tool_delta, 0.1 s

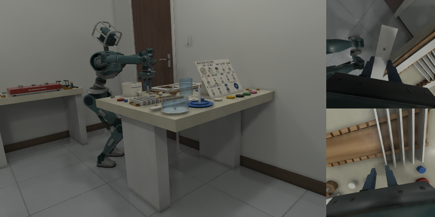R -124 223 1686, 2 100 2, -84 3 -54, 26. L -134 143 2387, 1 100 0, 95 -1 -31, 35. Base. Camera 1055, -1 22 97, 100 6 0

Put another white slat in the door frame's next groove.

R514516513497500501500 L500500500500500500465 B500500500
